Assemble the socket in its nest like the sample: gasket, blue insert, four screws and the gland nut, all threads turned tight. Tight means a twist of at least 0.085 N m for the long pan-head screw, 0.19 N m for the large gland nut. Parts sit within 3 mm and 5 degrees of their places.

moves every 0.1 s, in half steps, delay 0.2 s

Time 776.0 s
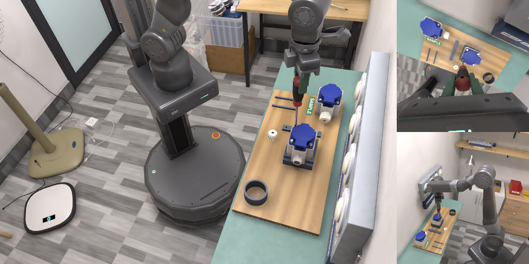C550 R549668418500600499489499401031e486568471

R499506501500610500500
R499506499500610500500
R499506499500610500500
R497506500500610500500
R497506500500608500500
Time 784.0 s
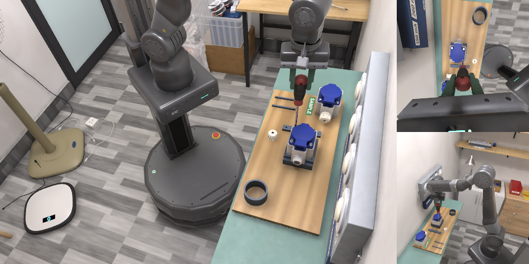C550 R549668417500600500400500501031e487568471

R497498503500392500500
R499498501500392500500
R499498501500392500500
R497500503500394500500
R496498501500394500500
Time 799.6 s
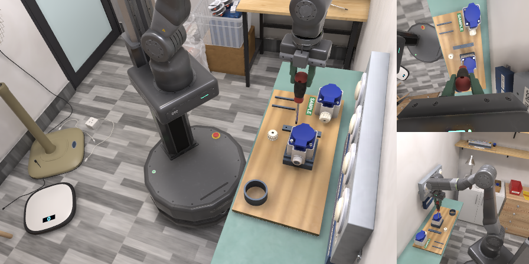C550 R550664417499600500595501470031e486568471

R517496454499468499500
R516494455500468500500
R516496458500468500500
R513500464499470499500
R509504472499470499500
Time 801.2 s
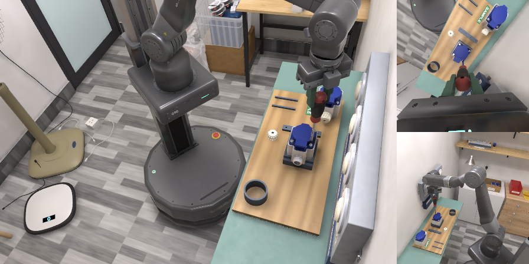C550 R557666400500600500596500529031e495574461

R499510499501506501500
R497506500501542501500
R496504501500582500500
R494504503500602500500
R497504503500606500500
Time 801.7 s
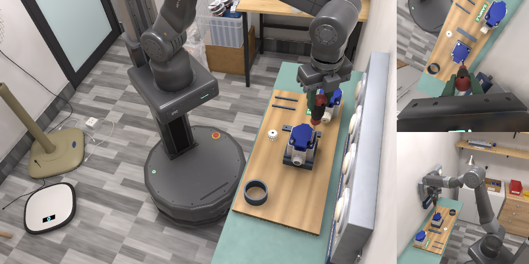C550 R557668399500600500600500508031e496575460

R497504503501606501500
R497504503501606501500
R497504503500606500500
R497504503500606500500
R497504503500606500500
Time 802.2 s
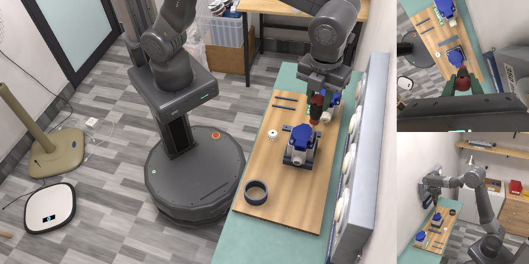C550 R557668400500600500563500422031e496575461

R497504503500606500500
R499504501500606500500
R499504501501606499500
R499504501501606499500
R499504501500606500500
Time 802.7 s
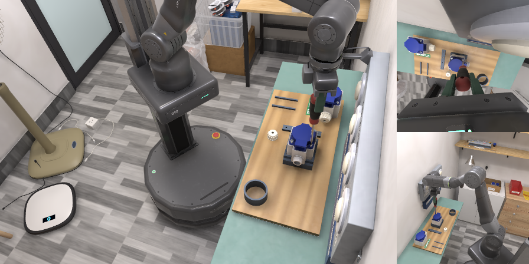C550 R557668400500600499471500404031e496575461

R499504501500604500500
R499504501500604500500
R499504501500606500500
R499504501500606500500
R499504501500606500500
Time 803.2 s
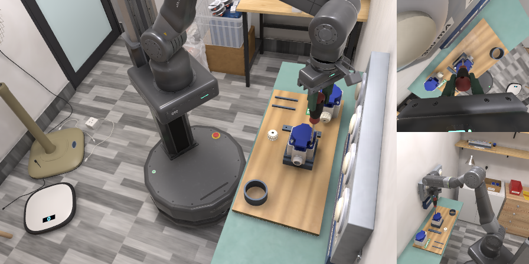C550 R557668400500600499405500470031e496575461

R497504500500606500500
R497504500500606500500
R496504501500606500500
R496504501500606500500
R496504501500598500500
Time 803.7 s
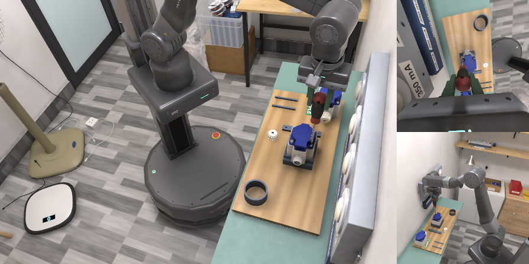C550 R557668399500600500422500562031e496575460

R499498501500562500500
R499492501500516500500
R497490503500460500500
R497492503500416500500
R497496503500396500500
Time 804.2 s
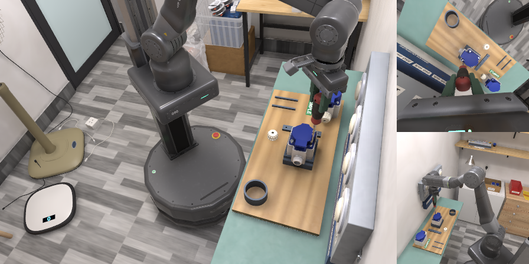C550 R557668399500600500461500592031e496575461

R499498501500394500500
R499498501500392500500
R497498503500392500500
R496498501500392500500
R496498501500392500500
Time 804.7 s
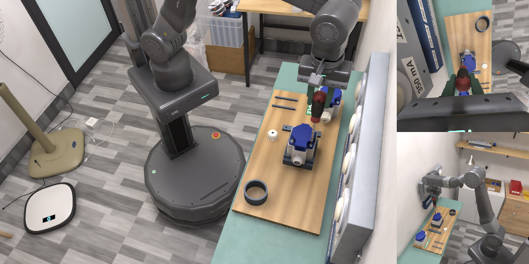C550 R557667400500600500402500521031e496575461

R497498500500392500500
R499498501500392500500
R497498503500392500500
R497498503500392500500
R496498501500392500500
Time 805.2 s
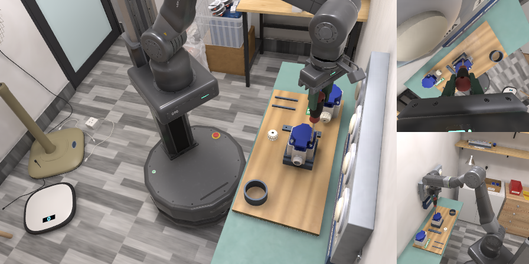C550 R557667400500600500430500429031e496574461

R497498500500392500500
R497498500500392500500
R497500500500400500500
R496506501500436500500
R496510501500476500500
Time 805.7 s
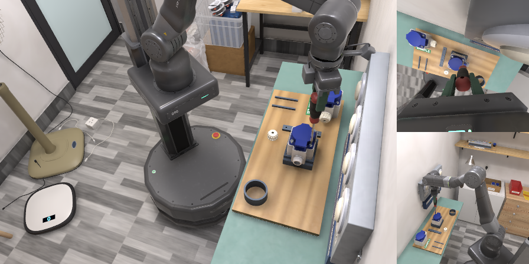C550 R557667400500600500522500403031e496575461

R497508503
hold
R499504501
hold
R499504501501508501500
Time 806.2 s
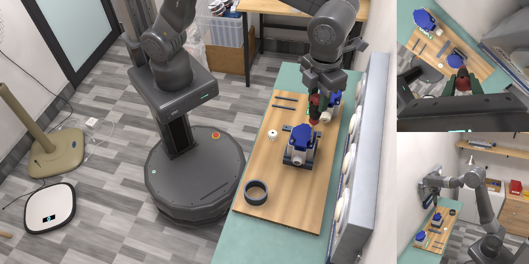C550 R557668400500600500541499409031e496575461

R497504503500546500500
R497504503500586500500
R497504503501606499500
R499504501501610499500
R499504501500610500500
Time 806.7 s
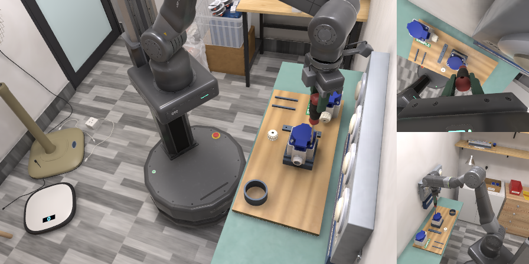C550 R557668400500600500500500400031e496575461

R499504501500610500500
R499504501500612500500
R499504501500612500500
R499504501500610500500
R497504500500610500500
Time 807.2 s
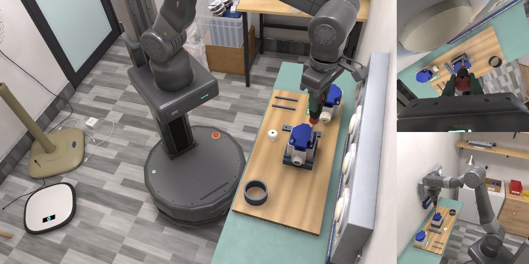C550 R557668400500600499415500447031e496575461

R497504500500610500500
R497504500500610500500
R497504500500610500500
R497504500500612500500
R497504500500612500500
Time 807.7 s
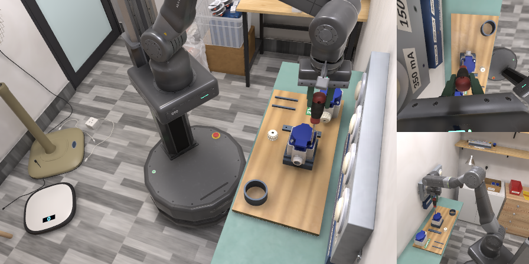C550 R557668400500600500410500543031e496575460

R497504500500604500500
R497498503500566500500
R497492503500518500500
R497490503500460500500
R499492501500416500500
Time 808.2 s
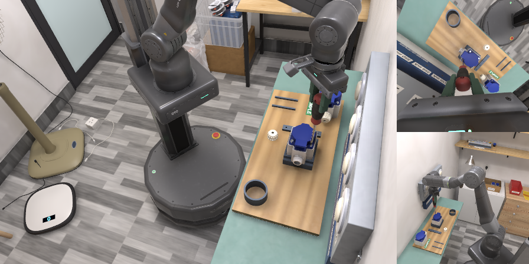C550 R557668399500600500466500594031e496575461

R499496501500396500500
R499498501500392500500
R497498503500392500500
R497498503500392500500
R496498501500392500500
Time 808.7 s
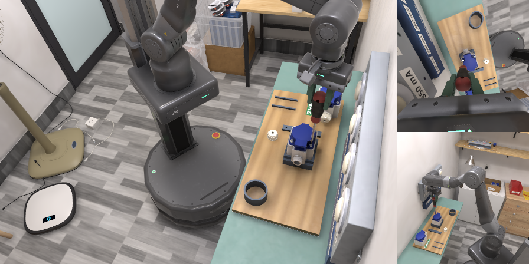C550 R557667400500600500408500540031e496575461

R497498500500392500500
R497498500500392500500
R497498503500392500500
R497498503500392500500
R496498501500392500500
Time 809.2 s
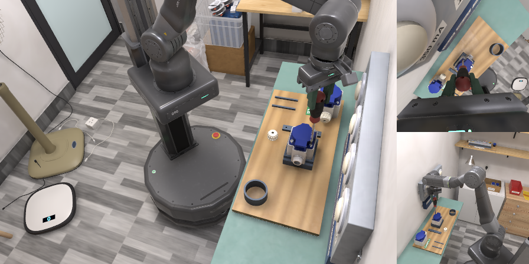C550 R557667400500600500417500444031e496575461

R497498500500392500500
R497498500500392500500
R497498500500392500500
R496500501500400500500
R496506501500436500500
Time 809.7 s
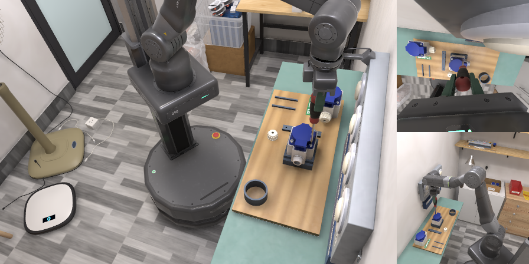C550 R557667400500600500503500400031e496575461

R499510501
R499508501500496500500
hold
hold
R497504503500546500500
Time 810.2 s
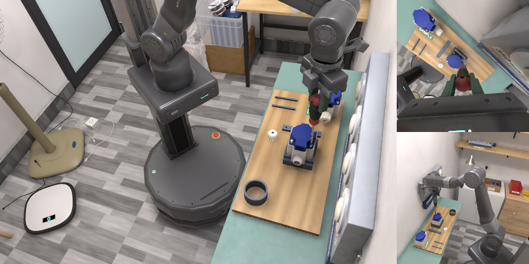C550 R557668400500600500541500409031e496575461

R497504503500592500500
R499504501500608500500
R499504501501610499500
R499504501501610499500
R499504501500610500500
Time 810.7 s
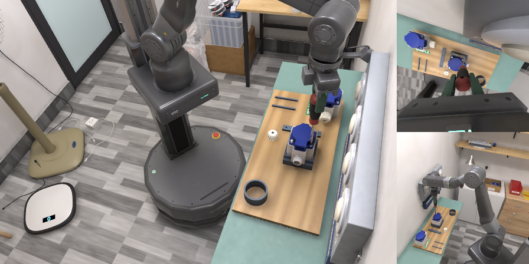C550 R557668400500600500480500402031e496575461

R499504501500610500500
R499504501500612500500
R499504501500612500500
R499504501500610500500
R497504500500610500500
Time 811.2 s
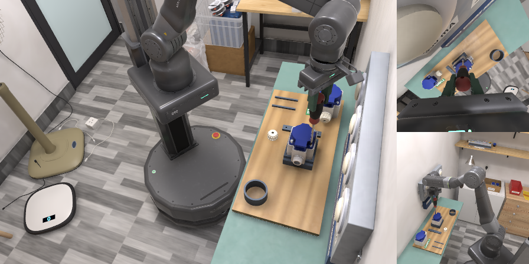C550 R557668400500600500406500465031e496575461

R497504500500610500500
R497504500500610500500
R497504500500610500500
R497504500500612500500
R497504500500604500500
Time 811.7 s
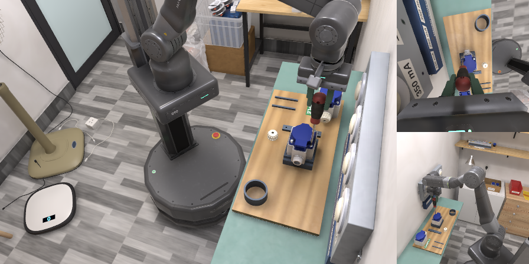C550 R557668400500600500420500560031e496575460

R497498503499566501500
R497492503499518501500
R497490503500462500500
R497492500500416500500
R499496501500396500500
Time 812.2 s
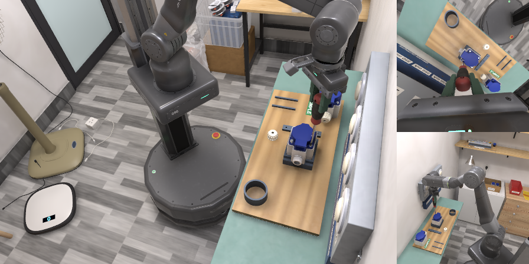C550 R557668400499600500462500592031e496575461

R499498501500392500500
R497498503501392499500
R497498503501392499500
R496498501500392500500
R496498501500392500500
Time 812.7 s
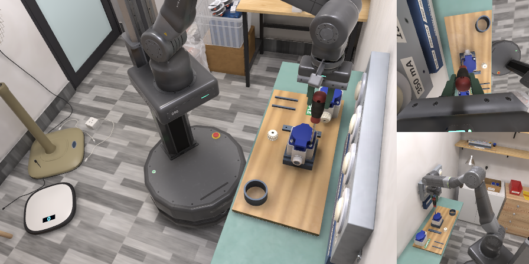C550 R557667400500600500402500521031e496575461

R497498503500392500500
R499498501500392500500
R499498501500392500500
R496498501500392500500
R496498501500392500500
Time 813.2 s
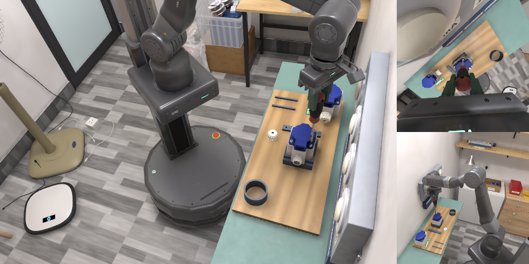C550 R557667400500600500430500429031e496575461

R497498500500392500500
R497498500500392500500
R497500500500398500500
R496506501500436500500
R497510500
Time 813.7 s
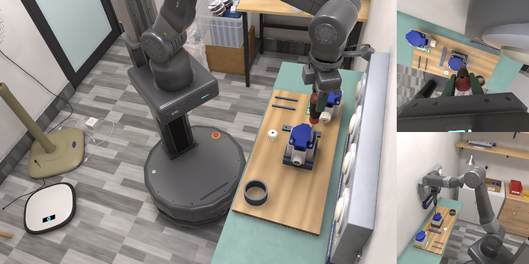C550 R557667400500600500522500403031e496575461

R499508501500496500500
hold
R497504503
hold
R497504503501510499500
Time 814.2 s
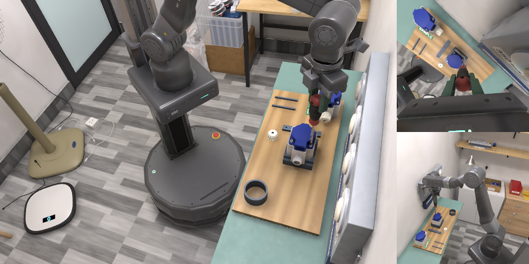C550 R557669400500600500541500409031e496575460

R499504501500546500500
R499504501500586500500
R499504501500606500500
R499504501501610499500
R499504501500610500500
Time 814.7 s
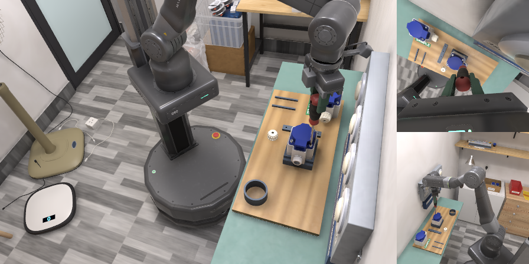C550 R557669400500600500500500400031e496575461

R499504501500610500500
R499504501500610500500
R499504501499610499500
R499504501499612499500
R499504501500612500500
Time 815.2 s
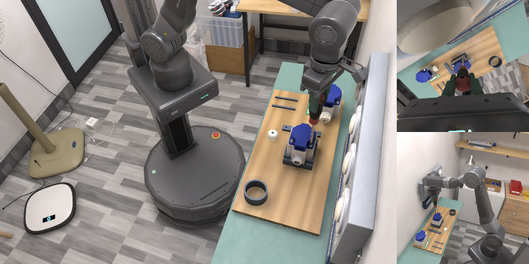C550 R557669400500600500416500446031e496575461

R499504501500610500500
R497504500500610500500
R497504500500610500500
R497504500500610500500
R499504501500612500500
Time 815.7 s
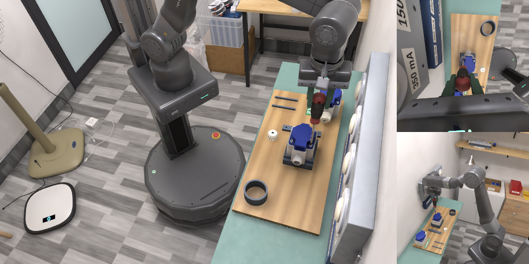C550 R557669400500600500410500543031e497575460

R497504500500604500500
R496498501500566500500
R497492503500518500500
R497490503500460500500
R499492501500416500500
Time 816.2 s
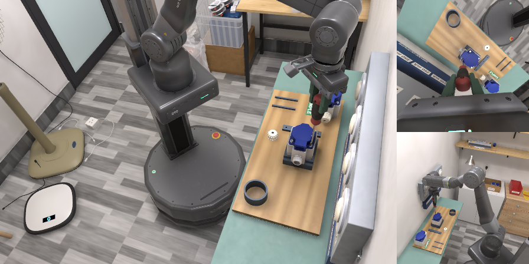C550 R557669399500600500466500594031e496575460

R499496501499396499500
R499498501500392500500
R497498503500392500500
R497498503500392500500
R497498503500392500500
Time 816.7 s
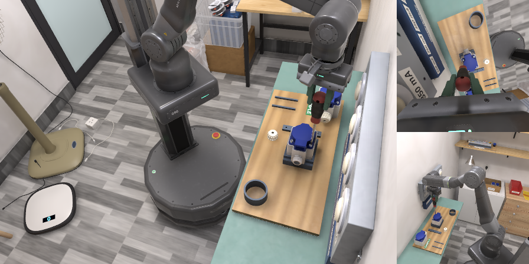C550 R557668400500600500408500540031e496575461

R496498501500392500500
R497498500500392500500
R497498500500392500500
R497498503500392500500
R497498503500392500500
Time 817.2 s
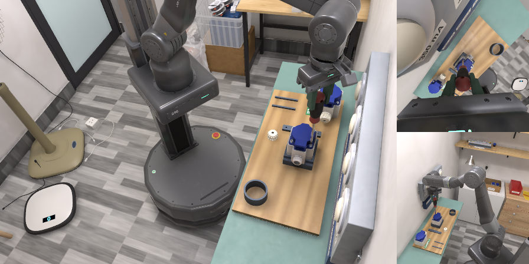C550 R557668400500600500417500444031e496575461

R496498501500392500500
R497498500500392500500
R497498500500392500500
R497500500500400500500
R496506501500436500500
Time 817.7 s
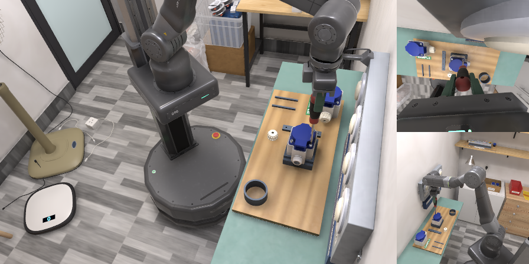C550 R557668400500600500503500400031e496575461

R497510500
R499508501
hold
hold
R499504501500546500500
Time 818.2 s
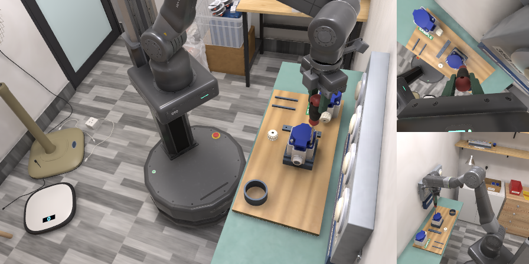C550 R557669400500600500540500409031e496575460

R499504501500590500500
R499504501500608500500
R499504501500610500500
R499504501499610499500
R499504501499610499500
